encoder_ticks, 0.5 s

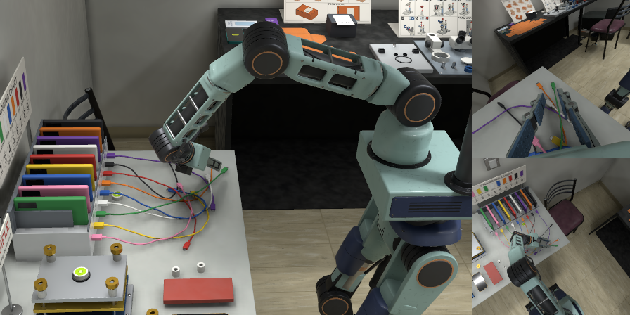R joints -8 65 -17 85 147 -62 140, 469 -231 71, -39 -68 -63, -87 50 0, 32. Torso joints 419. Base. Camera 532 1285 1041, -8 -84 -53, -100 7 4
1962,2784,1850,3017,3719,1343,3641,32,419,0,0,2048

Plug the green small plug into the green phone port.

1991,2803,1821,3083,3676,1443,3663,21,419,0,0,2048
